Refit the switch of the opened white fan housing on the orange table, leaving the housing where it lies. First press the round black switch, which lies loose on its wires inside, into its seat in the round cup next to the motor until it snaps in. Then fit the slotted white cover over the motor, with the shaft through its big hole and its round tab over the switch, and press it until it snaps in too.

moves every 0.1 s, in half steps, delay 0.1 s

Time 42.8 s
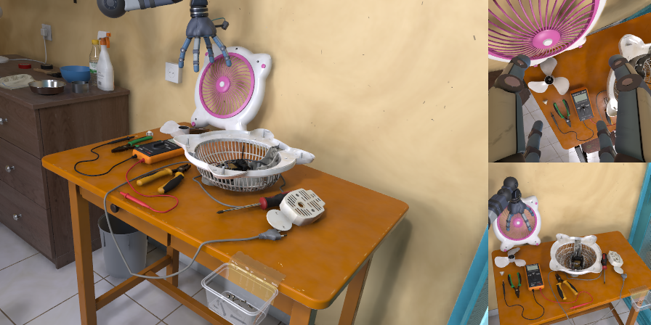C523 R474554587516599501480504402150t500414647i586500647m500586647r414500647e401512574

hold
R497500491500504498500
R493502479503510494500
R488504465504518490500
R484504453504526488500
R481504444504532487500
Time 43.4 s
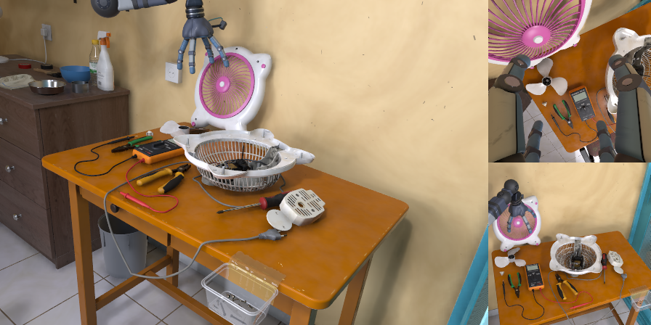C523 R472554581521598501470507405150t500414647i586500647m500586647r414500647e397513573

R480504440503534484500
R478504440503534482500
R480504440503534482500
R480504440503534484500
R480504438501534484500
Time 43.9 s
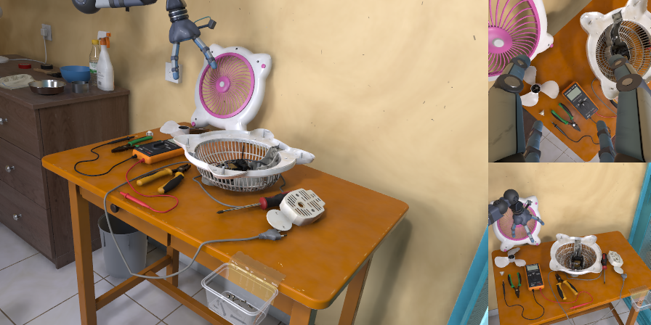C523 R467555565535594496443518419150t500414647i586500647m500586647r414500647e381511575

R480504438501534484500
R480504438501536484500
R480504438499536484500
R478506436499534484500
R478506436497534483500
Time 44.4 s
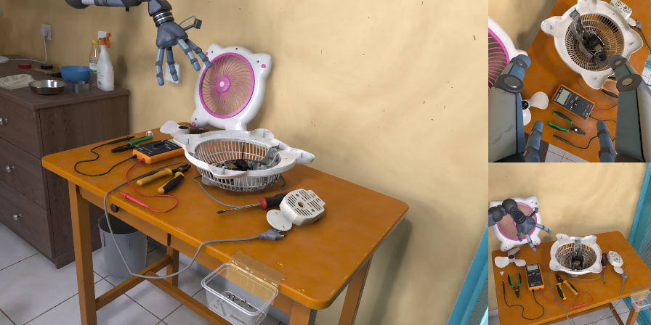C523 R462556549545587483424528442150t500414647i586500647m500586647r414500647e372509581

R478506438497534481500
R478504436497534481500
R478504436497534483500
R478506436495534483500
R478506436493532483500
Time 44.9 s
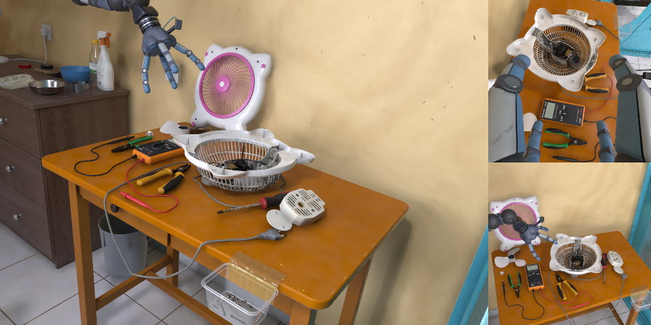C523 R457557531551579466415541467150t500414647i586500647m500586647r414500647e371507591

R480504440492530485500
R484504449494526487500
R488502465495516491500
hold
R498500498
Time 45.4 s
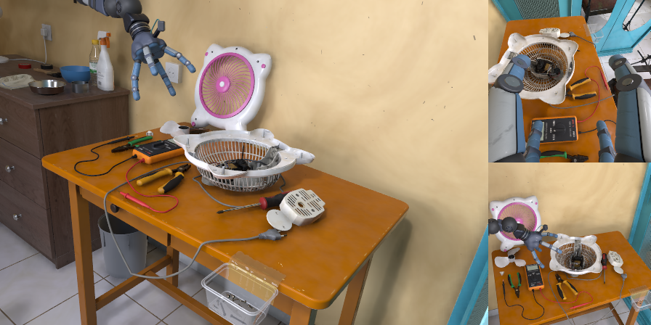C523 R453558518551571451415550484150t500414647i586500647m500586647r414500647e373507595

R500500500500500500500
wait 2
B504500500
B514501500
B528502500
B541503500
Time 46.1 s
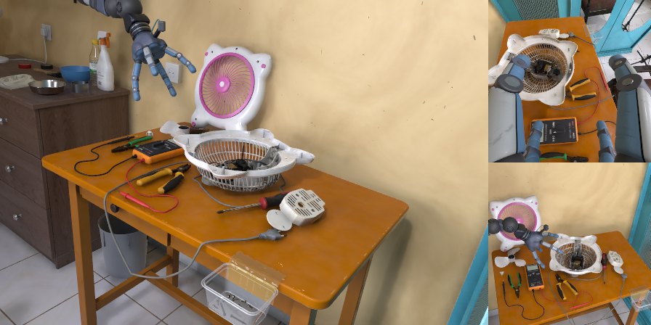C523 R454558517551571451415550484150t500414647i586500647m500586647r414500647e375507594

B551503501
B557504501
B560504501
B560504500
B557504500
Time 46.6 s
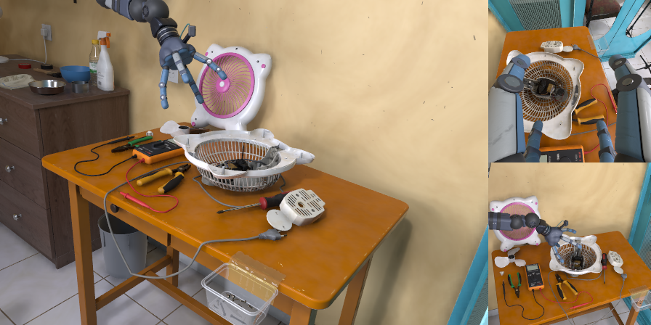C523 R478558503551571451415550484150t500414647i586500647m500586647r414500647e399507580

B549503500
B539502501
B526502501
B513501500
hold
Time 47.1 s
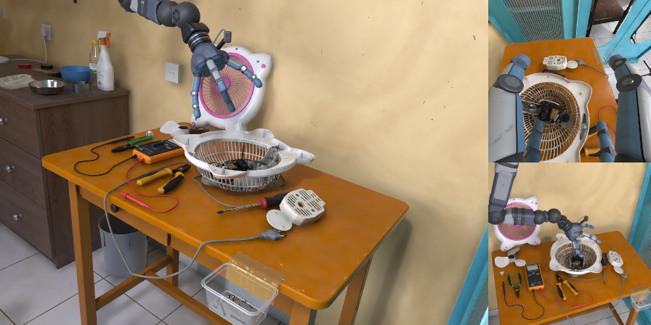C523 R500558490551571451415550483150t500414647i586500647m500586647r414500647e420507567

hold
hold
hold
hold
R502506502497494504500
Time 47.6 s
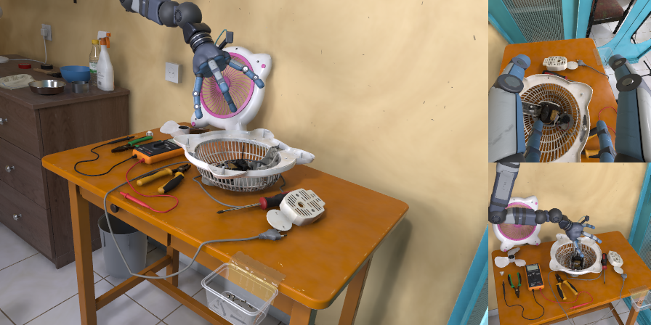C523 R500558489551571451415550484150t500414647i586500647m500586647r414500647e420507567

R502512502496488510500
R502516502494480513500
R503520505493474517500
R503524507493470519500
R505526505491470519500
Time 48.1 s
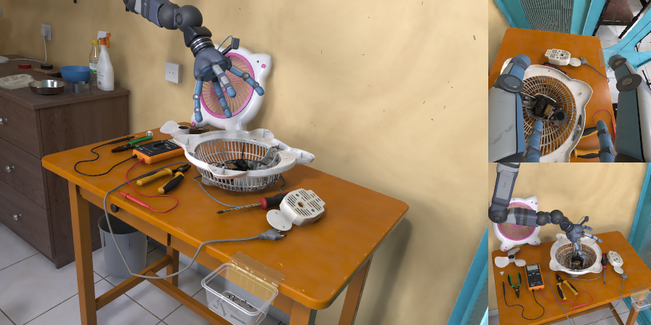C523 R501562491551574456414539467150t500414647i586500647m500586647r414500647e423507567

R505526507491468519500
R505526507493466519500
R503524505493468517500
R503526507491468515500
R503526509491466515500
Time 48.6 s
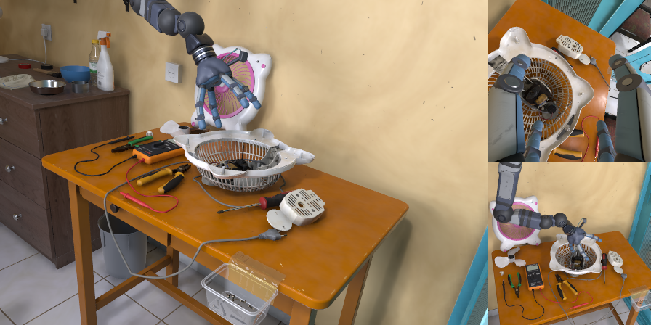C523 R502570492550579465424521439150t500414647i586500647m500586647r414500647e429509565

R505524507493464515500
R505526505494464513500
R503526505494464513500
R503524507494466511500
R505524505494464509500
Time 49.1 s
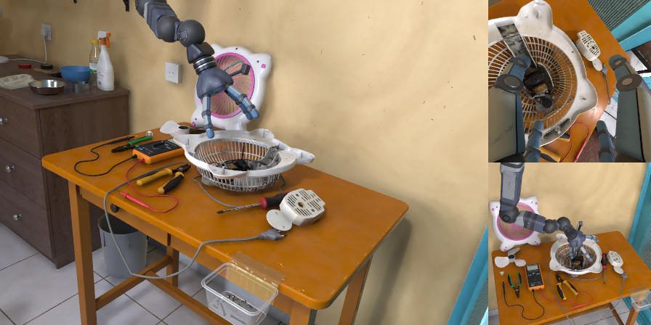C523 R503577494549584476447507416150t500414647i586500647m500586647r414500647e434510561

R503526507494464509500
R503526505495464507500
R503528507495462505500
R503526505495462503500
R503528507496462499500
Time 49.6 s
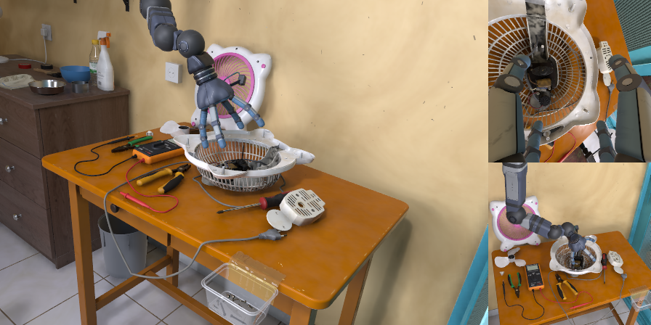C523 R504584496550586488479499402150t500414647i586500647m500586647r414500647e439512555

R505530507498464498500
R503530505501468492500
R503526505504474488500
R501520504504486487500
R502512502504494488500
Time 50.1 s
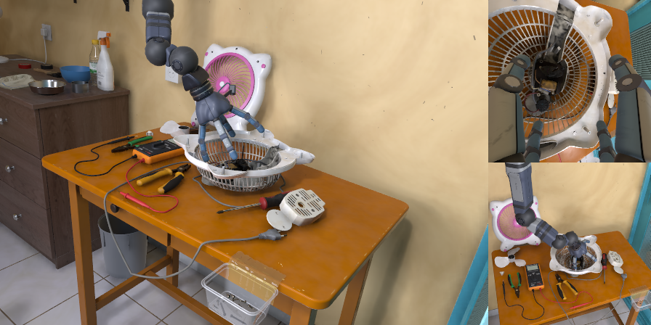C523 R505592498557582503508499400150t500414647i586500647m500586647r414500647e443513544

R500506502
hold
hold
hold
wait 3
R500508500
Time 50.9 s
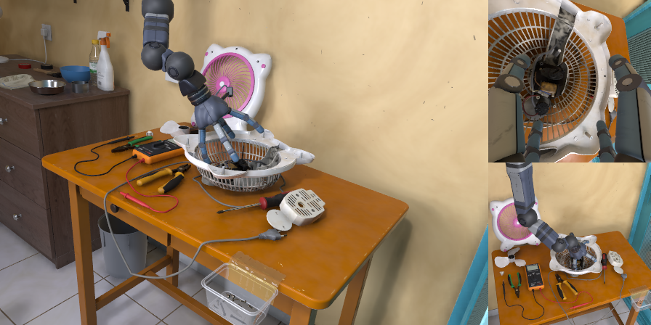C523 R505593499560580505509500400150t500414647i586500647m500586647r414500647e443513542

R500516502
R500518502
R498516500
R498514498
R500512500
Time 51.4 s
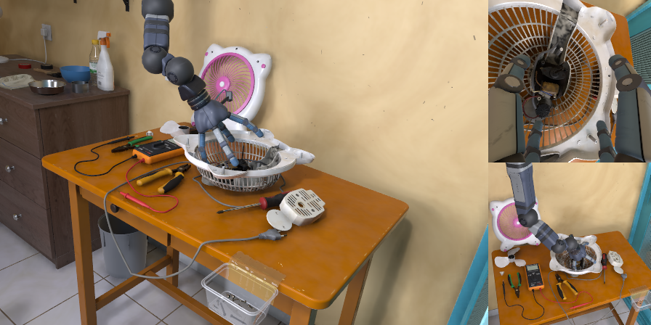C523 R505596499560580505509500400150t500414647i586500647m500586647r414500647e443513541

R504506501
R506502501
R506500501
R506500501
R506500501
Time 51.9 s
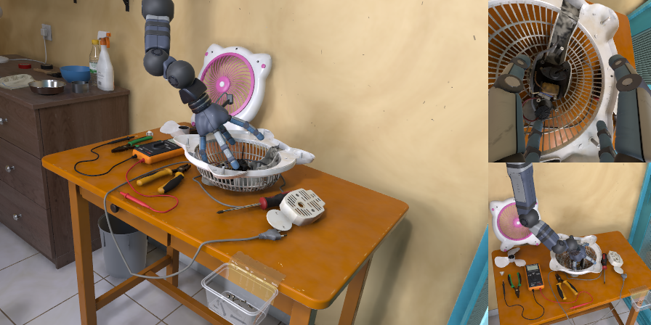C523 R506598499560580505509500400150t500414647i586500647m500586647r414500647e444512540

R506500501
R506500501
R506500501
hold
hold
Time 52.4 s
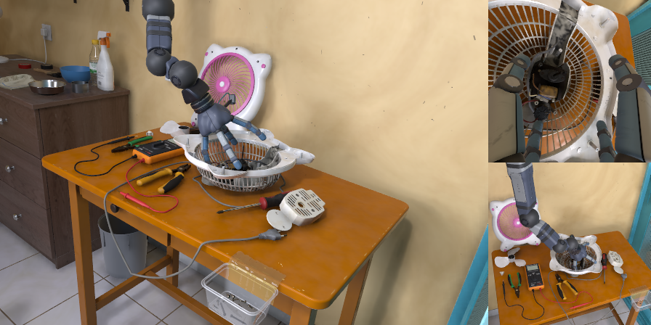C523 R507598499560580505509500400150t500414647i586500647m500586647r414500647e444512540

hold
R502500500
R504500499
R504500499
R504500499
R504500499
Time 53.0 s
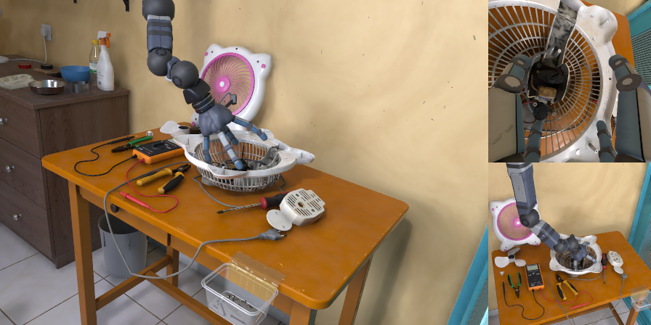C523 R508598499560580505509500400150t500414647i586500647m500586647r414500647e444512539

R504500499
hold
hold
hold
R500496500
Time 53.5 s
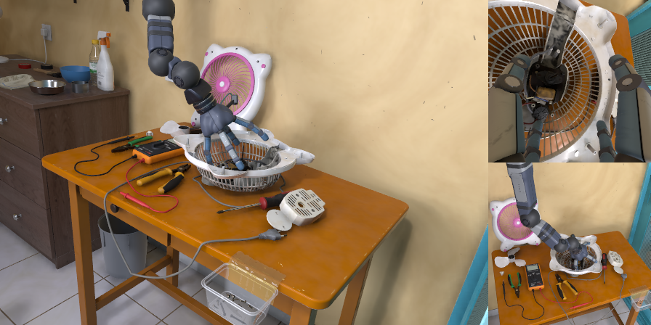C523 R509598499560580505509500400150t500414647i586500647m500586647r414500647e444512539

R498492500
R498486500
R500484500
R500490500
hold
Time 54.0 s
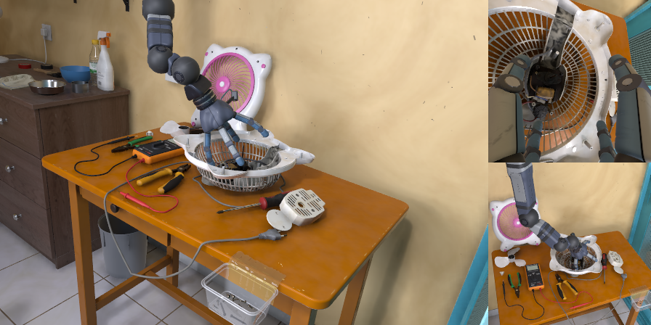C523 R508595499560580505509500400150t500414647i586500647m500586647r414500647e444512540

hold
hold
R502500500497496504500t500503500i497500500m500497500r503500500
R504502503494490509500t500507500i493500500m500493500r507500500
R505506507493484515500t500510500i490500500m500490500r510500500
R507510509490482521500t500511500i490500500m500490500r510500500
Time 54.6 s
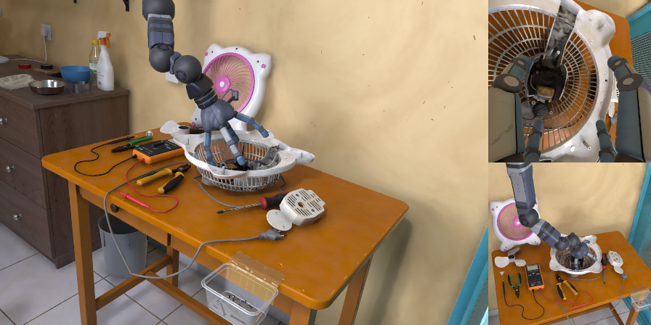C523 R509595499557582506512498401149t500417647i582500647m500582647r417500647e444512540

R508514512490480525500t500509502i484500503m500484503r516500503
R508516515490480525500t500495500i501500500m500501500r499500500
R508518513490480525500t500496499i501500499m500501499r500500499
R509520518491480527500t500499498i503500498m500503498
R511522518493482529500t500505499
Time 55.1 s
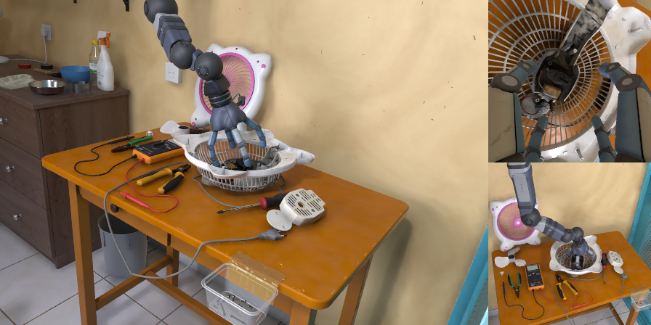C523 R510599502537593506531494405133t500423647i572500648m500572648r428500648e446512539

R511522520493484529500t500517501i479500501m500479501r521500501
R511522520493486527500t500502500i500500499m500500499r500500499
R511522518494488525500i503500500m500503500r497500500
R510518514494490521500i510500499m500510499r490500499
R506514511495494515500
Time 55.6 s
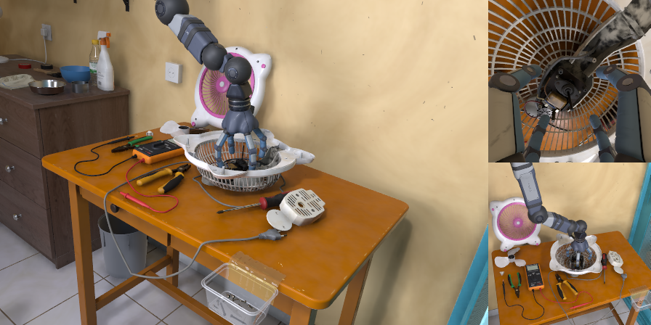C523 R512606507511599504546498411120t500431647i567500647m500567647r433500647e456511535

R503514507496498512500
R502514502497500508500
R500514500497500506500
R496514501
R497512504
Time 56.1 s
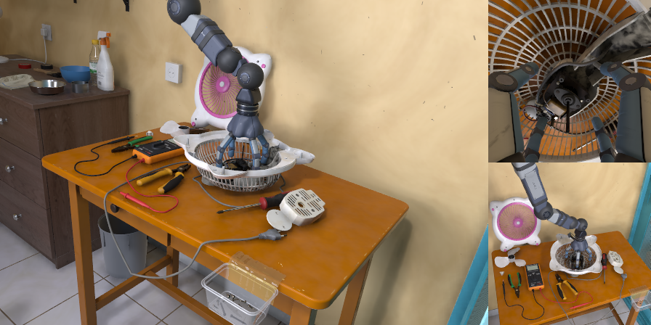C523 R513610509500600501548500412128t500428646i572500647m500572647r428500647e463509534

R495510503502500498500
R491514505
R487518504505500495500
R485520506
R483524505505500493500
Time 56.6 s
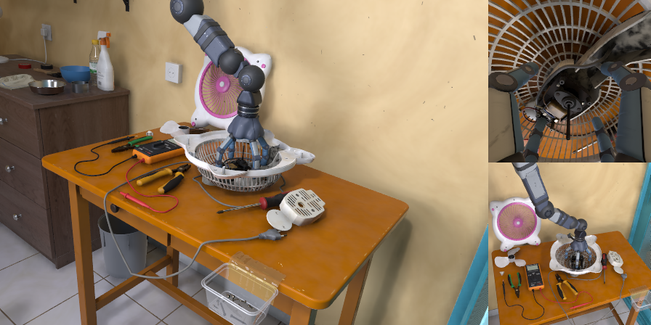C523 R513611509500600501548500413128t500428646i572500647m500572647r427500645e464509534

R483526507508500491500r504500503
R481526507r507500504
R481526507507498493500i498500501r509500505
R483526507i497500501r511500505
R485522506505500493500r513500505
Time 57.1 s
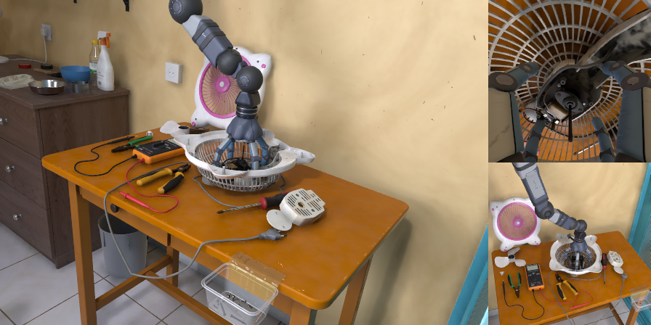C523 R513612510501600501548501413128t500428646i574500646m500572647r421500644e464509534

R487518504505500495500i497499501r514500505
R491512503505500497500r516499505
R494508501503500496500i496499501r516499504
R496504499501500496500r517499504
R500502500500500498500i495499502r516499503
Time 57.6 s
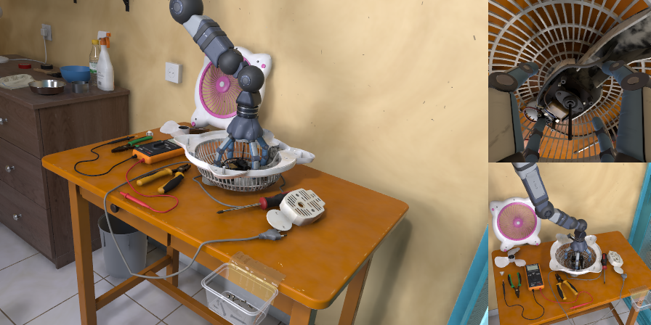C523 R512611509499600500548501412128t500428646i574500646m500572647r424500647e464509534

R502500500r515499502
R502498500i494500501
R500496500503500496500i496501501
R500492498503500494500r504500500
R500486498503500494500i501501500r497500499
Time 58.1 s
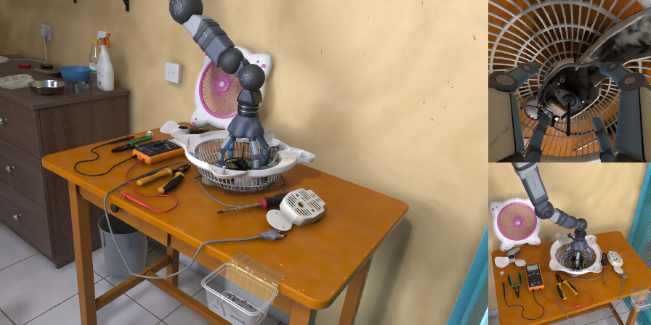C523 R513610509499600500549500413128t500428646i570499647m500572647r438499649e464509534

R498486500503500494500i503500499r491500498
R500492500i503500499r490500498
Rr492501498
R502500498500500498500
hold
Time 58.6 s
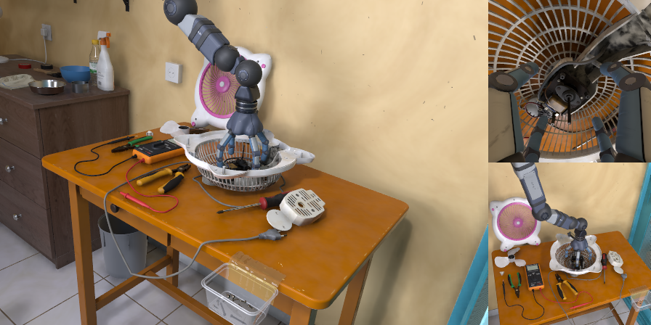C523 R513608509503600502549500413128t500428646i572500647m500572647r430500647e460510535

Rr499500500
hold
hold
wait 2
R500478500t500498500i502500500m500502500r498500500
R500454502498498502500
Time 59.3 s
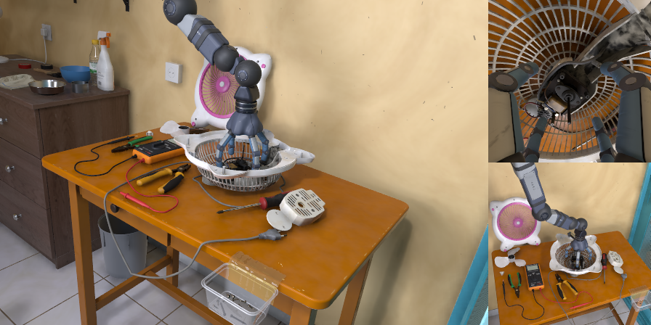C523 R513608509504600502549500413128t500428646i572500647m500572647r428500646e460510535

R498432502
R502412500498500502500
R503400496496502501500
R505396495496506501500
R513400484496516497500
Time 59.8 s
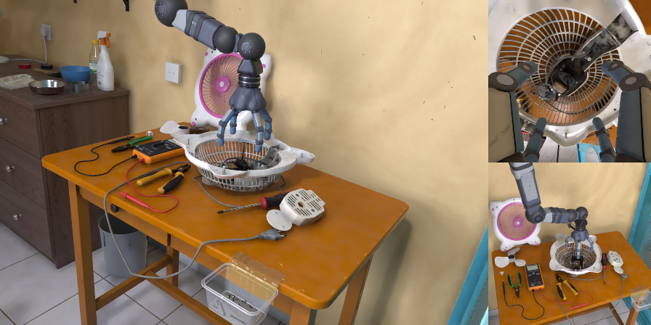C523 R513588509503600499549498413131t500426646i573500647m500573647r426500647e453512539

R525410472495526493500
R532422465496532489500
R535434461496534489500
R537438460496534487500
R537438458498534488500
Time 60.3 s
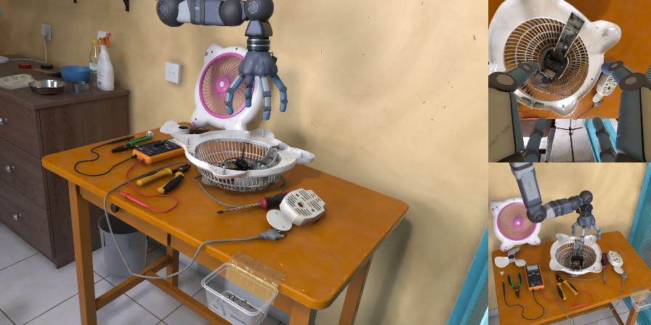C523 R520565501509599494527492404131t500426646i573500647m500573647r426500647e456511537

R535440459498534486500
R537438460496534485500
R535440459498534486500
R537438458498534486500
R537438460501534484500
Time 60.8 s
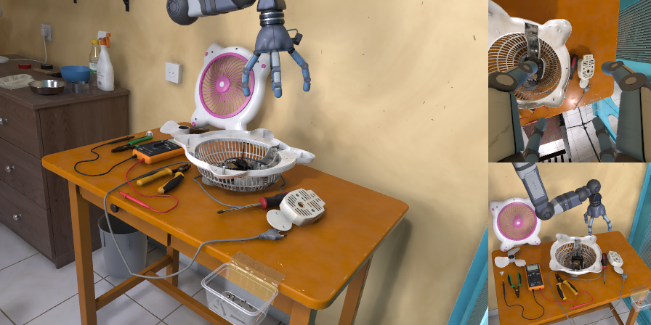C523 R530548490520597487493488401131t500426646i573500647m500573647r426500647e464509531

R537438460501534484500
R537438458501532484500
R537436458501532482500
R537436458501532482500
R537436458501532482500
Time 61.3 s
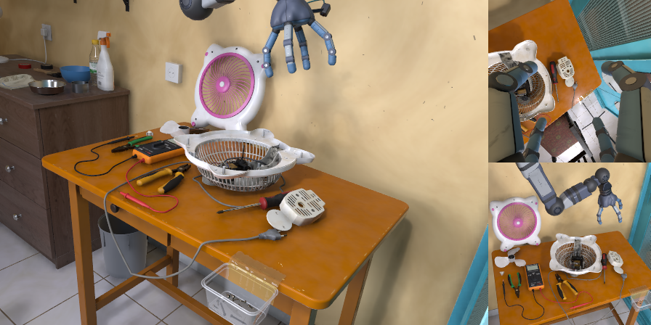C523 R540530478530593480461493408131t500426646i573500647m500573647r426500647e473504524

R537438458503532480500
R535440459503530480500
R532448465503524484500
R525458472502518488500
R515476484501512492500
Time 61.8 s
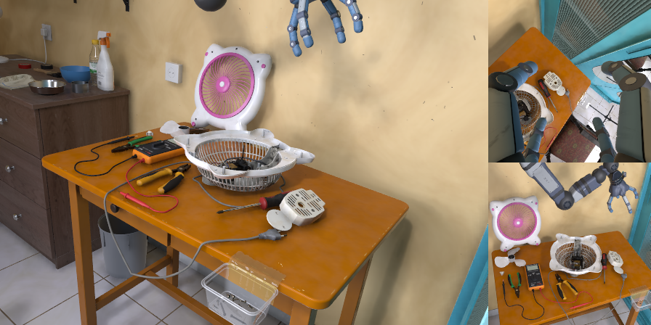C523 R550514467538588473437504423131t500426646i574500647m500573647r426500647e482497516

R505492495
hold
hold
R500502500
R500508500e498508502
R500516500e498516502
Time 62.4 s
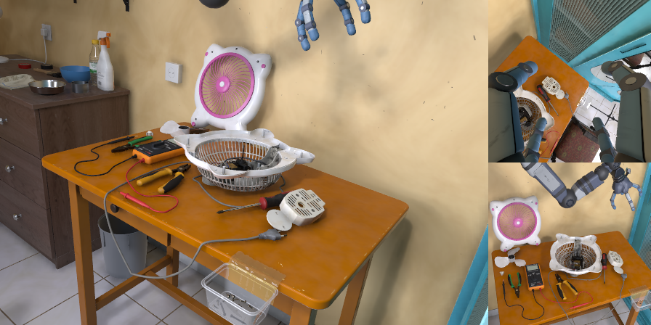C523 R552511465540587472433507426131t500426646i574500647m500573647r426500647e484496515

R498522502e500524500
R500528500e500532500
R500536500e500538500
R500542500e498542502
R500550500e495544503
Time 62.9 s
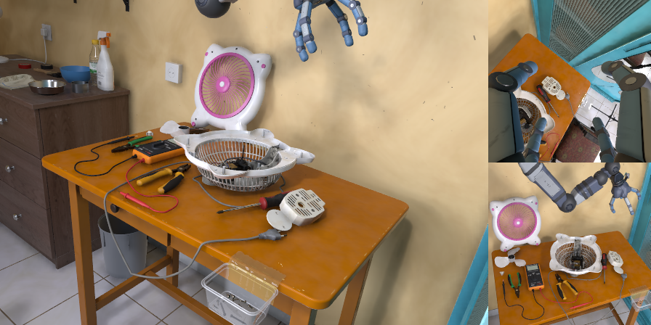C523 R552518465540587472433507426131t500426646i574500647m500573647r426500647e484503515

R500550500e495544503
R500542500e498542502
R500540500e500542500
R500540500e500542500
R500542500e500542500
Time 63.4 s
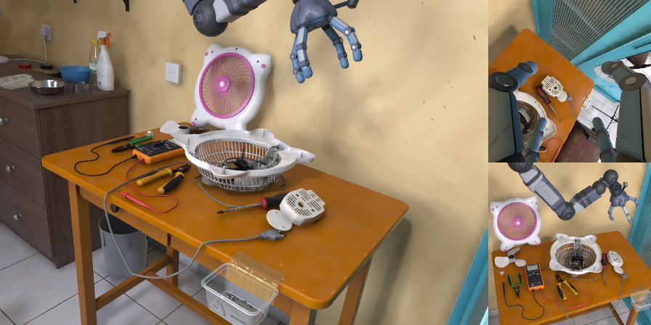C523 R552530465540587472433507426131t500426646i574500647m500573647r426500647e483514515

R500542500e500542500
R500542500e500542500
R500540500e500542500
R500540500e500542500
R500540500e500542500
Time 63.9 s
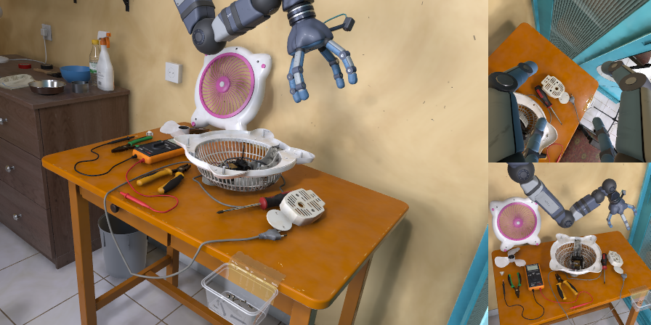C523 R552542465540587472433507426131t500426646i574500647m500573647r426500647e483526515

R500542500e500542500
R500542500e500542500
R500540500e500542500
R500542500e500542500
R500540500e500542500
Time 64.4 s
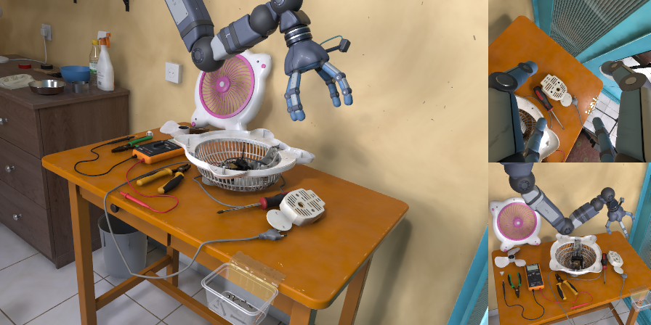C523 R552553465540587472433507426131t500426646i574500647m500573647r426500647e483538515

R500542500e500542500
R500540500e500542500
R500542500e500542500
R500542500e500542500
R500544500e500542500
